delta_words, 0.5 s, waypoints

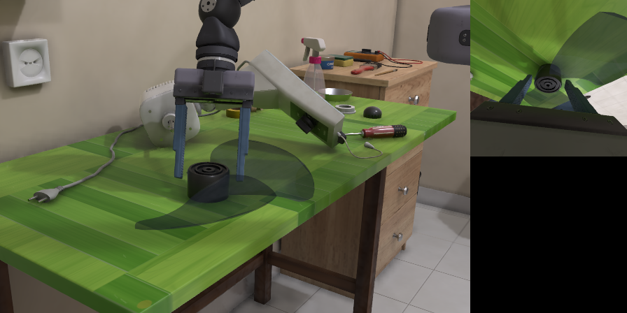R -38 297 828, -5 91 -41, 100 3 -6, 88. Camera 336, 0 31 95, 100 -1 0

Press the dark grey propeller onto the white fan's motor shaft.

R right 1 up 14 near 3 tipaway 21 ccw 5
